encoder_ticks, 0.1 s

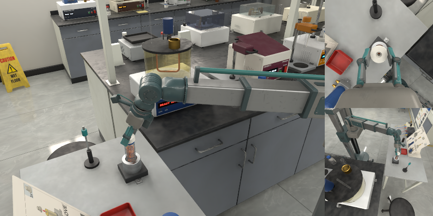R joints 28 96 164 147 -9 -72 -159, 793 -431 167, 29 -32 -90, -75 -67 0, 43. Torso joints 651. Base. Camera 1007 270 713, -38 -77 -51, -88 47 -4
2365,3141,164,147,1945,1225,243,43,651,0,0,2048

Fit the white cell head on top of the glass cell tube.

2365,3140,164,147,1945,1226,243,60,651,0,0,2048
